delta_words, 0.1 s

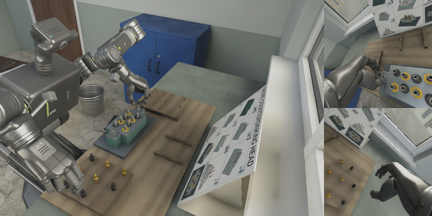R -210 469 315, 0 100 0, 90 0 -43, 47, tips 15 16 124, 24 78 126, 7 77 126, -10 40 66, -21 39 60. L -72 522 732, 0 100 1, -98 0 -21, 20, tips 15 -28 125, 25 -63 126, 7 -62 125, -10 -42 58, -22 -41 52. Base. Camera 633, 3 60 80, 100 -5 0

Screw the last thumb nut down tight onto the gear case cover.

R right 0 open 1t500500500i500500500m500500500r500500499l500500500 L down 3 close 15t502490498i499507498m500502499r500500500l500500500 B500500500
